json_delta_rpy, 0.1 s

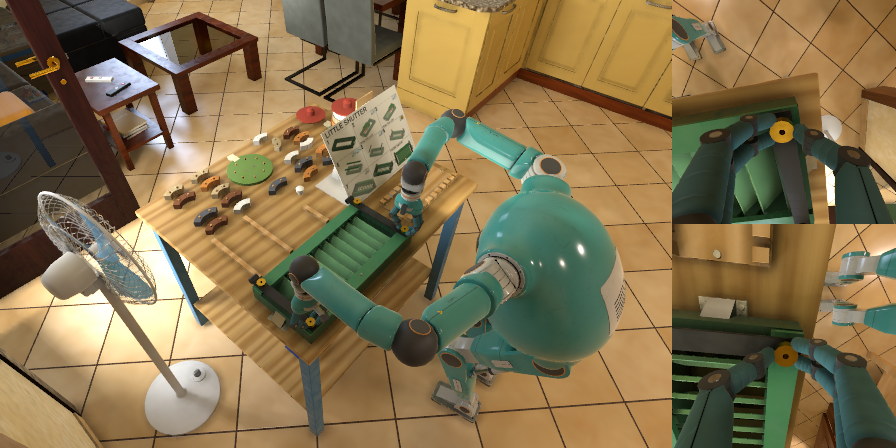R 398 67 79, 0 1 -100, -100 -5 0, 17, tips 0 -18 145, 12 16 146, -12 18 146. L 443 517 78, -1 0 -100, 33 95 0, 16, tips 0 17 144, 12 -16 145, -12 -16 145. Base. Camera 45 954 1122, 39 -55 -74, -82 -58 0

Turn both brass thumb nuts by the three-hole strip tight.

{"right": {"position": {"x": 0.0, "y": -0.5, "z": 0.9}, "rotation": {"roll": -0.1, "pitch": -0.1, "yaw": -10.9}, "grip": 0.02, "thumb": {"thumb_x": 0.0, "thumb_y": 2.0, "thumb_z": -1.0}, "index": {"index_x": 0.0, "index_y": -1.1, "index_z": -1.1}, "middle": {"middle_x": 0.0, "middle_y": -2.1, "middle_z": 0.0}}, "left": {"position": {"x": 0.4, "y": -0.1, "z": -0.2}, "rotation": {"roll": -0.1, "pitch": 0.1, "yaw": -11.4}, "grip": 0.01, "thumb": {"thumb_x": 0.0, "thumb_y": -2.1, "thumb_z": -1.0}, "index": {"index_x": 0.0, "index_y": 2.2, "index_z": 0.0}, "middle": {"middle_x": 0.0, "middle_y": 2.2, "middle_z": -0.1}}}
